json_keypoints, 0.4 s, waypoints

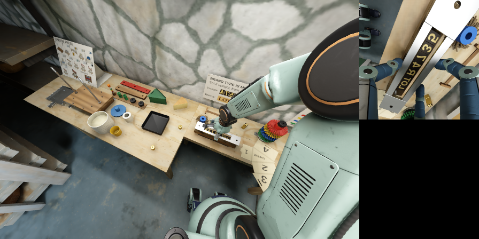R 394 53 92, 18 -5 -98, 95 -26 18, 60, tips 0 -41 147, 33 19 146, -30 19 146. Base. Camera 41 221 717, 53 9 -84, 16 -99 0
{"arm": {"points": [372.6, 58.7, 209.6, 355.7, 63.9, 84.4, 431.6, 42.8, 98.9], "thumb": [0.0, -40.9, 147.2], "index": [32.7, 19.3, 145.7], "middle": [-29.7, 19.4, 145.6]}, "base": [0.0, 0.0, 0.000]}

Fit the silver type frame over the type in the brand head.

{"arm": {"points": [372.9, 58.7, 206.7, 362.9, 61.9, 82.8, 424.5, 44.7, 94.4], "thumb": [0.0, -21.7, 142.2], "index": [31.2, 8.0, 143.7], "middle": [-26.6, 5.7, 142.7]}, "base": [0.3, 0.2, 0.000]}
